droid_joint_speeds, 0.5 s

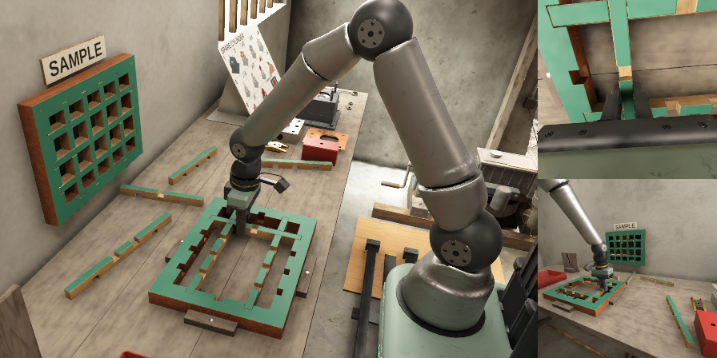R joints 22 31 6 116 -5 34 -11, 478 -135 24, 1 0 -100, 2 100 0, 15. Torso joints 488. Camera 253 676 690, 17 -83 -53, -97 -25 7

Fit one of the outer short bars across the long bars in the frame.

[0.00, -0.01, 0.00, 0.00, 0.00, 0.00, 0.00, 0.59, 0.000]
